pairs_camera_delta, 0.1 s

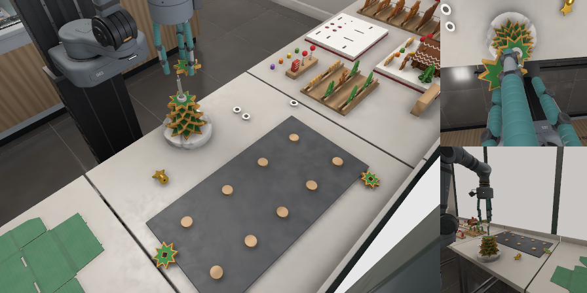R -107 -217 803, 3 64 76, -12 76 -64, 60. Base. Camera 725, -3 -64 -77

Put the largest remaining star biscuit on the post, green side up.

position x=-19 y=+13 z=-4 rotation rx=+0.7 ry=+0.0 rz=+0.0 grip=-3 | base forward=+0 left=+0 turn_left=+0.0
